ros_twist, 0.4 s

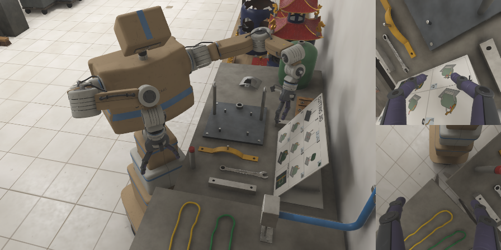R 390 -123 199, 0 0 -100, 0 100 0, 126, tips 0 -74 146, 0 74 147. L 389 490 138, 16 -31 -94, -30 89 -34, 48, tips 0 33 146, 0 -32 147. Base. Camera 1145 -377 1066, -67 34 -65, 49 87 -6

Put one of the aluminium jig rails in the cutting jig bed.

right_twist: {linear: {x: 0.000, y: 0.000, z: 0.000}, angular: {x: 0.00, y: 0.00, z: 0.00}}
right_gripper: {position: 0.126}
right_thumb: {thumb_x: 0.000, thumb_y: 0.000, thumb_z: 0.000}
right_index: {index_x: 0.000, index_y: 0.000, index_z: 0.000}
left_twist: {linear: {x: -0.040, y: 0.244, z: -0.103}, angular: {x: -0.05, y: 0.08, z: 0.81}}
left_gripper: {position: 0.048}
left_thumb: {thumb_x: 0.000, thumb_y: 0.000, thumb_z: 0.000}
left_index: {index_x: 0.000, index_y: 0.000, index_z: 0.000}
cmd_vel: {linear: {x: 0.000, y: 0.000}, angular: {z: 0.000}}
